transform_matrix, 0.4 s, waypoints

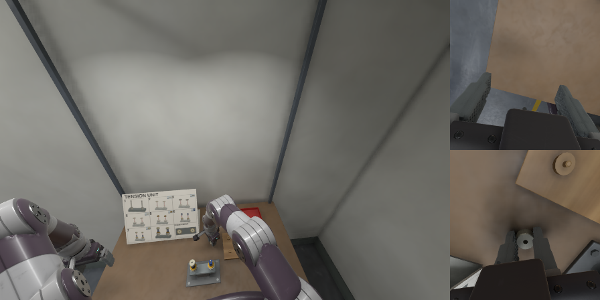R 469 -44 15, -1 -1 -100, -88 -47 1, 25. L 380 429 237, 0 0 -100, 0 -100 0, 94. Base. Camera 30 -18 960, 81 -19 -56, -23 -97 0
right matrix: 0.471 -0.882 -0.007 0.469 -0.882 -0.471 -0.005 -0.044 0.001 0.009 -1.000 0.015; gripper: 0.025
left matrix: 1.000 0.000 -0.002 0.380 0.000 -1.000 -0.002 0.429 -0.002 0.002 -1.000 0.237; gripper: 0.094
base: 0.000 0.000 0.000

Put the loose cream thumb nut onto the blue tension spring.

right matrix: 0.575 -0.818 -0.002 0.466 -0.818 -0.575 -0.004 -0.043 0.002 0.005 -1.000 0.072; gripper: 0.019
left matrix: 1.000 0.000 -0.003 0.380 0.000 -1.000 -0.002 0.429 -0.003 0.002 -1.000 0.237
